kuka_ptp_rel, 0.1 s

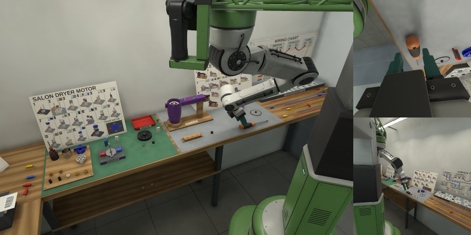R joints 146 77 -147 130 22 -87 -29, 251 -343 63, -39 -31 -87, 62 -78 0, 44. Torso joints 524. Base. Camera 268 768 793, 26 -79 -55, -96 -29 -3

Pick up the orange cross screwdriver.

; hold
